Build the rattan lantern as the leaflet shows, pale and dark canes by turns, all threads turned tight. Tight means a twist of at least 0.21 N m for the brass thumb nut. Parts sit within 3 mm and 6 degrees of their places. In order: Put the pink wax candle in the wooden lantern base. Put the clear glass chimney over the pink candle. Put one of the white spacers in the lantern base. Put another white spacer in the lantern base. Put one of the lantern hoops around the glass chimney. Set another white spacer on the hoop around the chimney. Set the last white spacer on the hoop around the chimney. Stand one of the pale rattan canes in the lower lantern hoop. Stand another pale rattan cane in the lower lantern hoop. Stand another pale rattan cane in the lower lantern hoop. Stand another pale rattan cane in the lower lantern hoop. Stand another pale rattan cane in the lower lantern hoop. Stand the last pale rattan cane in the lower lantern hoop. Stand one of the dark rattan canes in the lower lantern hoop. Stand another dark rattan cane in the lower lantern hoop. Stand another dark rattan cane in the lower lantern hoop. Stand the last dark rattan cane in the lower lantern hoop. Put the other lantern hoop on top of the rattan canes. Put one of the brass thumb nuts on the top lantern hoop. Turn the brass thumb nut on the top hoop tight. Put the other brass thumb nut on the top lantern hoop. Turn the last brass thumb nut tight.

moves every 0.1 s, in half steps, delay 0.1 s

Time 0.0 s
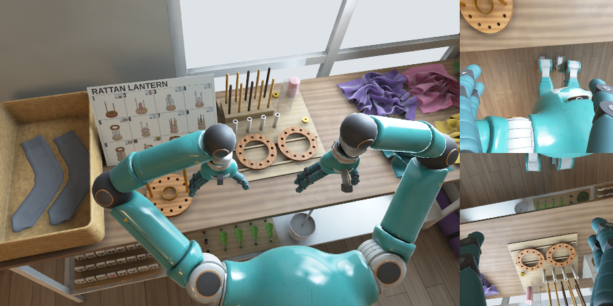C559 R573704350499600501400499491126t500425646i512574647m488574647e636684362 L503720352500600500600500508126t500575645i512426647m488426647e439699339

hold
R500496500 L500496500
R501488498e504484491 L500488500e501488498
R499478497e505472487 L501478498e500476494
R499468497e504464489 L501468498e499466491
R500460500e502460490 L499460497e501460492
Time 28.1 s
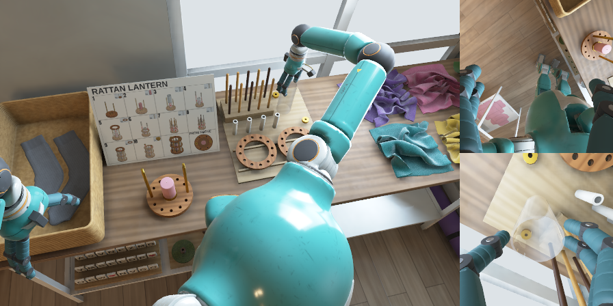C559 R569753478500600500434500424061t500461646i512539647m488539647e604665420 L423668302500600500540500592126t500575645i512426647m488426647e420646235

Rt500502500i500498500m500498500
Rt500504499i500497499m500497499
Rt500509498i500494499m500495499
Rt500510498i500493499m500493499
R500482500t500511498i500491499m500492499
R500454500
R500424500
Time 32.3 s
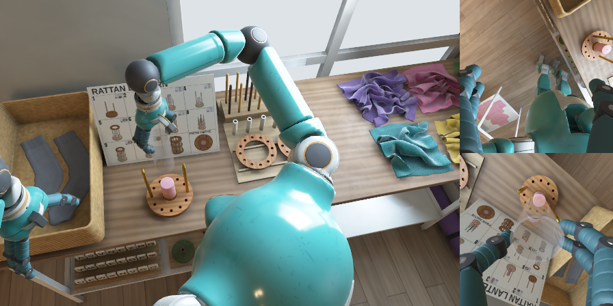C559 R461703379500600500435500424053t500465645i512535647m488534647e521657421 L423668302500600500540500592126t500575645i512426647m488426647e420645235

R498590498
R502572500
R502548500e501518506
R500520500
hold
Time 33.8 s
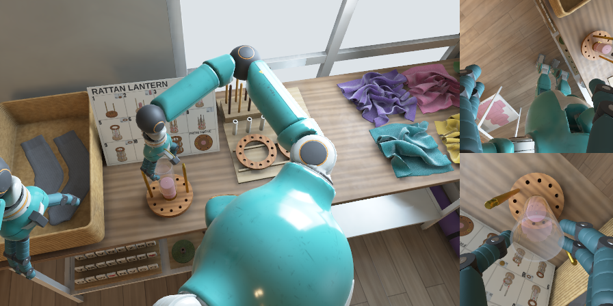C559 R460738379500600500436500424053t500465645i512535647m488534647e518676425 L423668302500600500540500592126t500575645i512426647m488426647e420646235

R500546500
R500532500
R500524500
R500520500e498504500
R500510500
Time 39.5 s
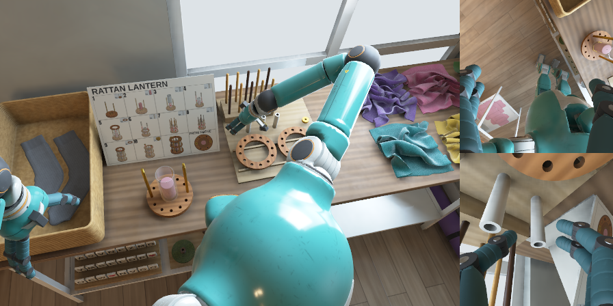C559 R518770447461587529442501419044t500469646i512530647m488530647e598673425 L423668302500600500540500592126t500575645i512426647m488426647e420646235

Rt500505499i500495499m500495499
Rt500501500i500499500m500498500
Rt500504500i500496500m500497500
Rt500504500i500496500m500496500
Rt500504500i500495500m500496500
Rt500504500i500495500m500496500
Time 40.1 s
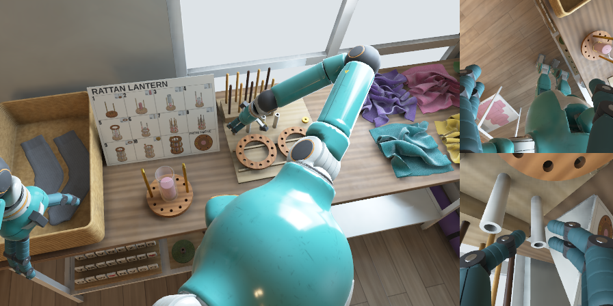C559 R518770447461587529442501419025t500479645i512521646m488521646e598673425 L423668302500600500540500592126t500575645i512426647m488426647e420646235

Rt500504500i500495500m500496500
Ri500495500m500496500
Rt500504500i500495500m500496500
Ri500495500m500496500
Rt500504500i500495500m500496500
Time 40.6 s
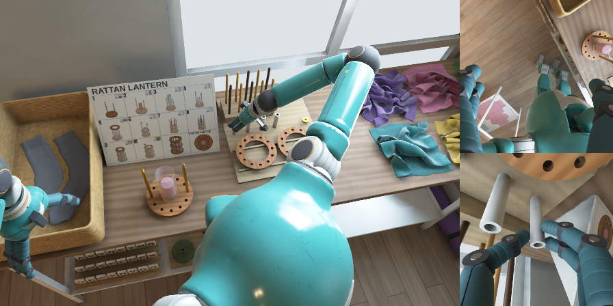C559 R518770447461587529442501419013t500484645i512514647m488516646e598673425 L423668302500600500540500592126t500575645i512426647m488426647e420646235

Rt500499500i500498500m500496500
Rt500501500m500499500
Rt500504499i500497499m500498499
Rt500508497i500495498m500496498
Rt500509497i500493497m500495498
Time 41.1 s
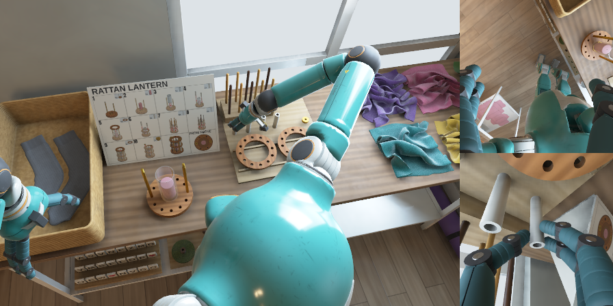C559 R518770447461587529442501419010t500485645i512512647m488514647e599673425 L423668302500600500540500592126t500575645i512426647m488426647e420646235

R500496500m500495498
R500472500i500493497m500494498
R500442500i500492497
R500416500500496500500t500506498i500493498m500495499
R500402502500492498500t500504498i500495498m500497499
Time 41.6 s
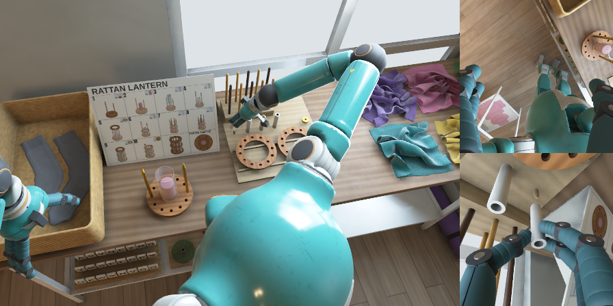C559 R518762447461587529442501419007t500487645i512511646m488512646e601669423 L423668302500600500540500592126t500575645i512426647m488426647e420646235

R498396500500490498500
R496398496498490498500t500505498i500495498e531476467
R484406480496488498500t500507497m500496498
R469414465496486498500i500494498
R455434448496488496500
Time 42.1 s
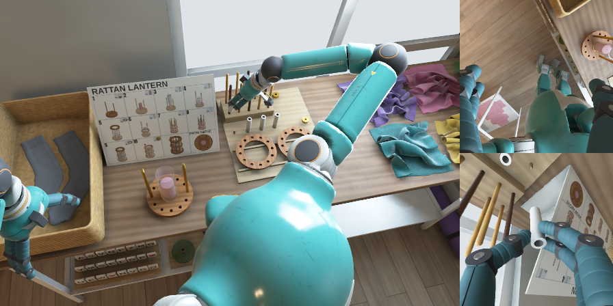C559 R516734443460589524450501413007t500487645i512510646m488512646e609661414 L423668302500600500540500592126t500575645i512426647m488426647e420645235

R444452434498488496500
R437466426498488496500
R437474424498490498500
R435478424496490498500
R437478422496490498500
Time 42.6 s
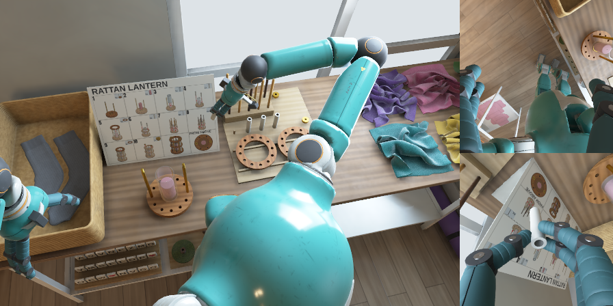C559 R500723424461590518460501408007t500487645i512510646m488512646e598663422 L423668302500600500540500592126t500575645i512426647m488426647e420646235

R439476420498490498500
R443476418498490498500e405500531
R448476413496488498500
R454478411498488498500
R458478410498490498500
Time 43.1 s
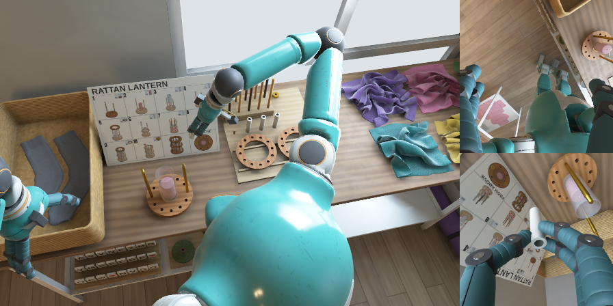C559 R484716401462592512470500405007t500487645i512510646m488512646e573664432 L423668302500600500540500592126t500575645i512426647m488426647e420646235

R464480410496490498500
R473492429498492498500
R482506456498494498500
R490510477498496500500
R497506490
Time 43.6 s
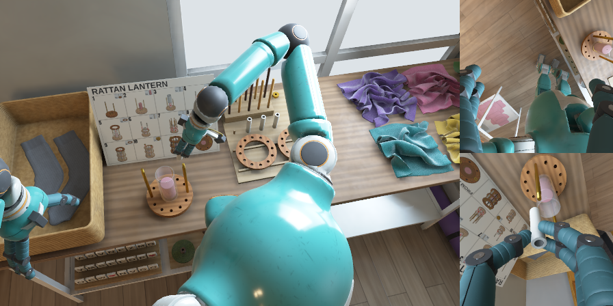C559 R476714382463593508477499403007t500487645i512510646m488512646e549663432 L423668302500600500540500592126t500575645i512426647m488426647e420646235

hold
R500500498
hold
hold
R498500500497500494500
R498500502495500487500
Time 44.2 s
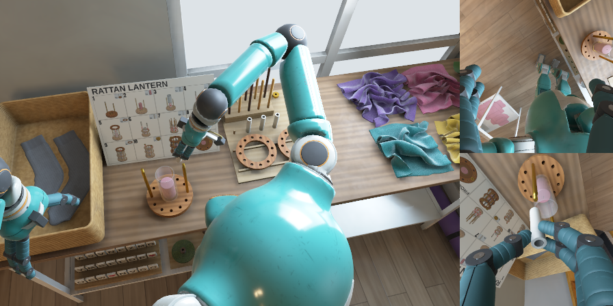C559 R476715381463593507477498403007t500487645i512510646m488512646e548663432 L423668302500600500540500592126t500575645i512426647m488426647e420646235

R498500502495500485500
R498500500493500485500
R498500500493500487500
R498502502495500487500
R500508502495500489500e492498497
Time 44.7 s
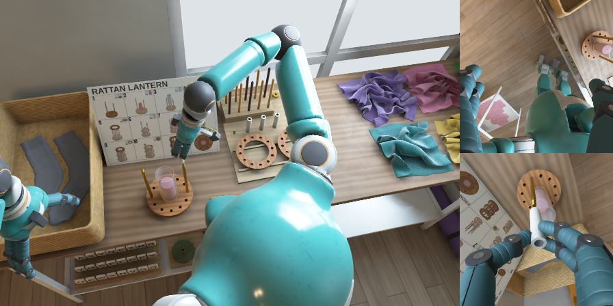C559 R476715381475597501477495403007t500487645i512510646m488512646e544664432 L423668302500600500540500592126t500575645i512426647m488426647e420646235

R500514500497500492500
R500520500498500496500
R500524500
R500526500
R500528498
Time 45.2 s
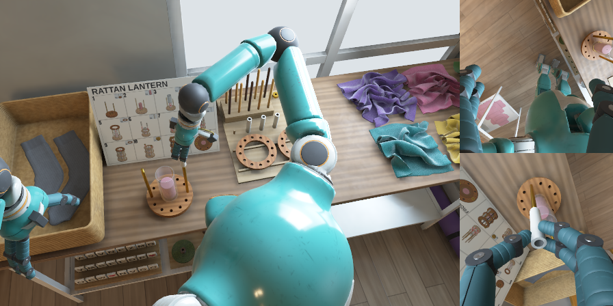C559 R476720381480598499476494403007t500487645i512510646m488512646e542665432 L423668302500600500540500592126t500575645i512426647m488426647e420646235

R500538500500500504500
R500550500499502508500
R502564502499502514500
R502576502498500518500
R504580500498500518500
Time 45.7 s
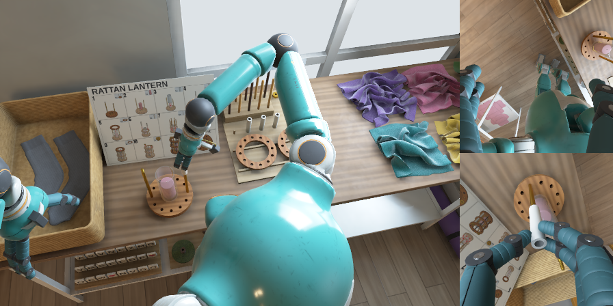C559 R476734382473596499476492403007t500487645i512510646m488512646e544672434 L423668302500600500540500592126t500575645i512426647m488426647e420646235

R502578500498500516500
R502578500499500510500e512548505
R500580500e500546502
R500580500
R500576498
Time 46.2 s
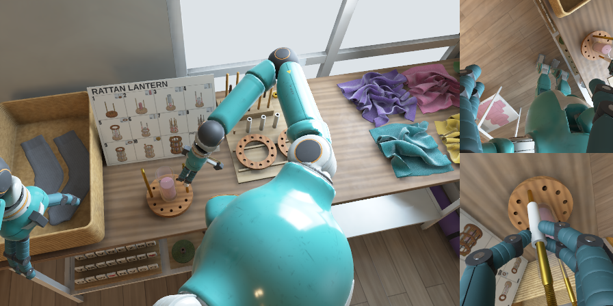C559 R476756382465593498477490403007t500487644i512510646m488513646e547686436 L423668302500600500540500592126t500575645i512426647m488426647e420646235

R500558500
R500540500500500502500
R500520500
hold
hold
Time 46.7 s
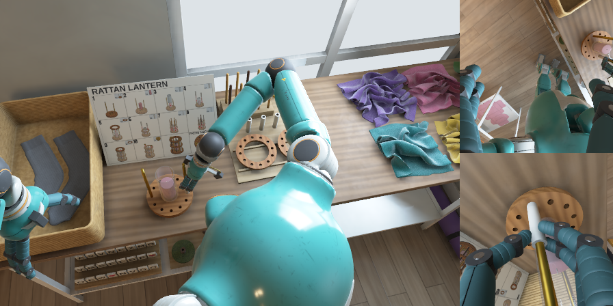C559 R476768382464593498477490403007t500487644i512510646m488513646e547696435 L423668302500600500540500592126t500575645i512426647m488426647e420646235

Rt500505498i500495498m500496499
Rt500502500i500498500m500499500
Rt500499500i500501500m500501500
Rt500498500i500502500m500502500
Rt500497500i500503500m500503500
Rt500496500i500504500m500504500
Rt500494500i500508500m500505500
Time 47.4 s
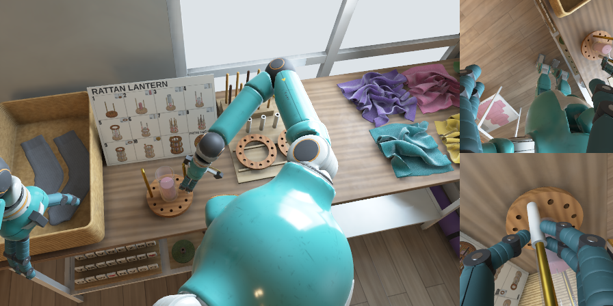C559 R476768382464593498477490403013t500484645i512513647m488516646e547696435 L423668302500600500540500592126t500575645i512426647m488426647e420646235

Rt500496500
hold
hold
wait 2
R500494500
R500470500
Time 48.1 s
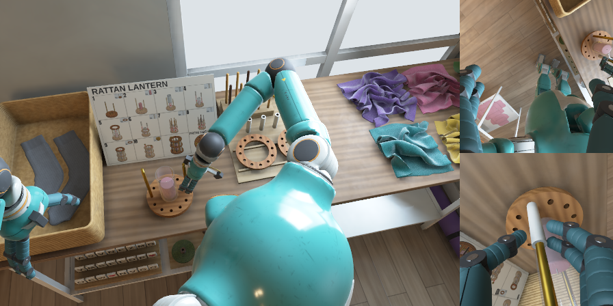C559 R476768382464593498477490403023t500479645i512520647m488520647e547696435 L423668302500600500540500592126t500575645i512426647m488426647e420646235

R500442500
R500420500502502500500
R500406500502506500500
R500400500504508502500
R500400500504510502500
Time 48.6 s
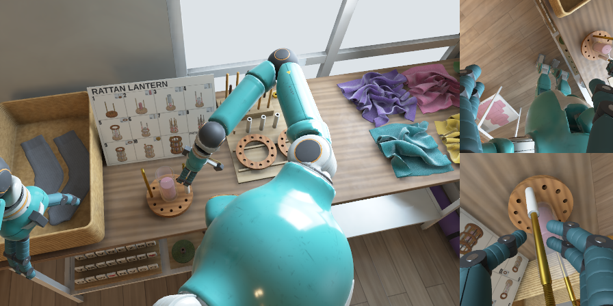C559 R476751382463593500475490404023t500479645i512520647m488520647e547685436 L423668302500600500540500592126t500575645i512426647m488426647e420646235

R505406509504510502500e513434495
R512420521504510502500
R530462549504510502500
R543504572504510502500
R548526583504510502500e603510496
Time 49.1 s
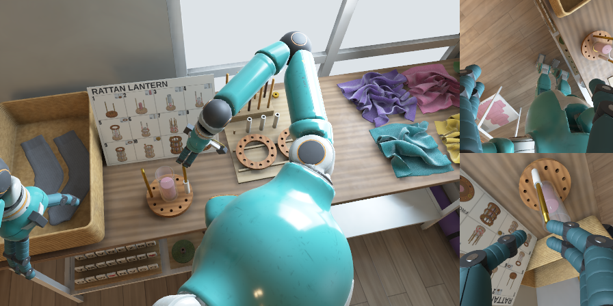C559 R479729387461592507466493406023t500479645i512520647m488520647e556671435 L423668302500600500540500592126t500575645i512426647m488426647e420646235

R548528583506510503500e607524494
R553528581506510503500e606520484
R555528580504510500500e597490473
R557528578504510502500e592472464
R559528576506510503500
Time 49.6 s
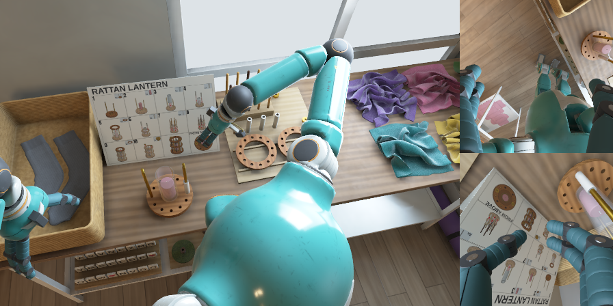C559 R494736410461591514458496409023t500479645i512520647m488520647e584673431 L423668302500600500540500592126t500575645i512426647m488426647e420646235

R563530572506508503500
R566528571504508502500
R568528567504510502500
R568528567504510502500
R570530567504510502500
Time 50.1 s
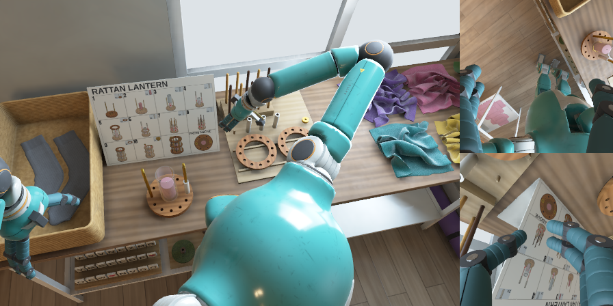C559 R512744430460589522450499413023t500479645i512520647m488520647e603663419 L423668302500600500540500592126t500575645i512426647m488426647e420646235

R570530567506510503500
R566536563504510500500
R559542556504508500500
R537546536
R513544513500502500500
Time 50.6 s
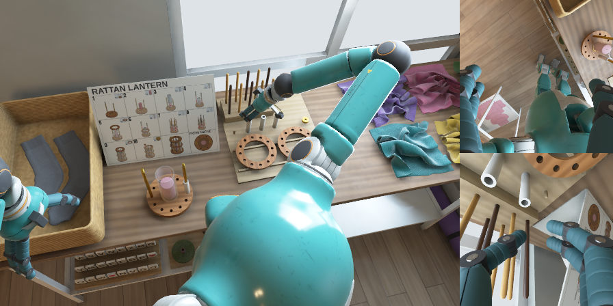C559 R530754448461587528444501417023t500479645i512520647m488520647e608657412 L423668302500600500540500592126t500575645i512426647m488426647e420646235

R502530502500502500500
R500514500
R500504500
hold
hold
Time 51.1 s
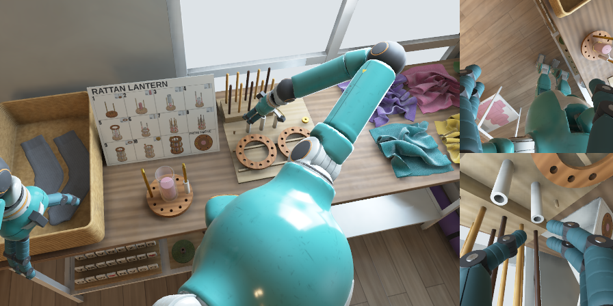C559 R532761450461587529443501418023t500479645i512520647m488520647e607660415 L423668302500600500540500592126t500575645i512426647m488426647e420646235

R498522500
R498542500
R500546500
R502538500
R500522500
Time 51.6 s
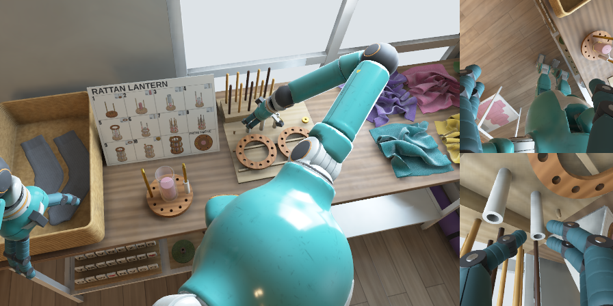C559 R532769450461587529443502418023t500479645i512520647m488520647e605664418 L423668302500600500540500592126t500575645i512426647m488426647e420646235

R500506500
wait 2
Rt500504500i500495500m500495500
hold
Ri500495500m500495500
Rt500504501i500495500m500495500
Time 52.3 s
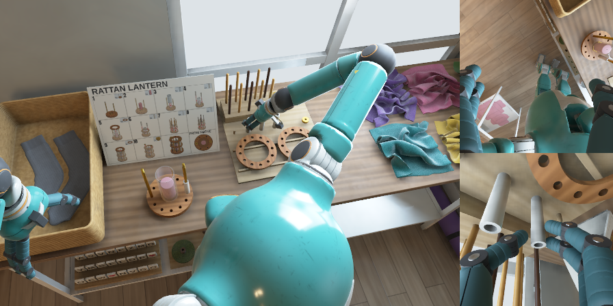C559 R532770450461587529443502418018t500482645i512517647m488517647e605666419 L423668302500600500540500592126t500575645i512426647m488426647e420646235

Ri500495500m500495500
Rt500504500i500495500m500495500
Rt500502499i500499499m500499499
Rt500505497i500497498m500497498
Rt500509496i500495497m500495497
